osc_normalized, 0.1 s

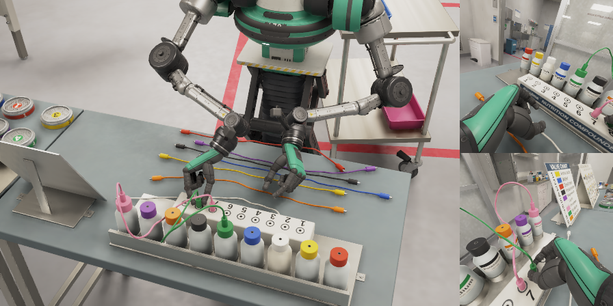R 615 -63 78, 63 22 -74, 33 -94 1, 5, tips 17 33 125, 16 60 126, 7 45 63, -10 43 56, -22 41 51. L 508 105 63, 64 -46 -61, -62 -78 -7, 15, tips 15 -26 125, 15 -68 126, 6 -43 74, -10 -40 66, -22 -39 59. Base. Camera 1528 373 1072, -72 -27 -64, -33 94 -3

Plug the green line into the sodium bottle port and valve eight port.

[-0.038, -0.013, 0.019, -0.007, 0.006, 0.007, 0.86, 0.001, -0.006, -0.003, 0.001, 0.011, -0.004, 0.000, 0.000, 0.000, 0.000, 0.000, 0.000, 0.000, 0.000, 0.000, -0.008, 0.049, 0.009, 0.107, 0.057, -0.040, 0.69, 0.000, 0.000, 0.000, 0.000, 0.000, 0.000, 0.000, 0.000, 0.000, 0.000, 0.000, 0.000, 0.000, 0.000, 0.000, 0.000, 0.000, 0.000]
